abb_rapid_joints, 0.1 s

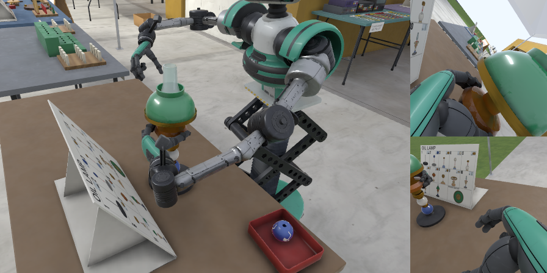R joints 67 76 -58 111 119 -49 12, 479 -169 200, -28 64 -72, 92 40 0, 75, tips 15 1 125, 24 92 126, 6 91 125, -10 40 66, -22 39 60. L joints 66 30 -29 33 128 -113 -6, 526 231 189, -76 -65 0, -65 76 2, 84, tips 16 2 126, 25 -96 125, 5 -98 125, -10 -43 55, -22 -42 51. Torso joints 202. Base. Camera 726 886 618, -35 -76 -55, -92 39 5
T_ROB_R: MoveAbsJ [67.4,76.0,-58.1,111.3,119.3,-48.7,11.8], vmax, fine, tool0;
T_ROB_R: g_MoveTo 75.1;
T_ROB_R: Set_thumb [15.2,1.3,124.7];
T_ROB_R: Set_index [23.7,91.6,125.9];
T_ROB_R: Set_middle [5.8,91.3,125.4];
T_ROB_R: Set_ring [-10.3,40.1,65.8];
T_ROB_R: Set_little [-21.8,38.7,60.0];
T_ROB_L: MoveAbsJ [65.7,30.2,-29.3,32.9,127.7,-113.1,-5.8], vmax, fine, tool0;
T_ROB_L: g_MoveTo 83.9;
T_ROB_L: Set_thumb [15.8,1.7,125.6];
T_ROB_L: Set_index [25.0,-96.0,125.1];
T_ROB_L: Set_middle [5.3,-98.4,125.2];
T_ROB_L: Set_ring [-9.8,-43.1,55.5];
T_ROB_L: Set_little [-21.8,-42.1,50.7];
Set_torso [202.4];
Set_base [0.0,0.0,0.0];

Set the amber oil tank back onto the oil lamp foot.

T_ROB_R: MoveAbsJ [67.4,75.9,-58.1,111.4,119.3,-48.7,11.9], vmax, fine, tool0;
T_ROB_R: g_MoveTo 75.4;
T_ROB_R: Set_thumb [15.2,1.6,124.6];
T_ROB_R: Set_index [23.7,91.7,125.8];
T_ROB_R: Set_middle [5.8,91.4,125.5];
T_ROB_R: Set_ring [-10.3,40.0,66.0];
T_ROB_R: Set_little [-21.5,38.6,60.1];
T_ROB_L: MoveAbsJ [63.9,31.2,-28.6,36.1,128.1,-111.2,-4.9], vmax, fine, tool0;
T_ROB_L: g_MoveTo 86.5;
T_ROB_L: Set_thumb [15.8,4.7,124.6];
T_ROB_L: Set_index [25.0,-97.0,125.1];
T_ROB_L: Set_middle [5.3,-99.4,125.2];
T_ROB_L: Set_ring [-9.9,-42.8,55.6];
T_ROB_L: Set_little [-21.4,-41.9,51.1];
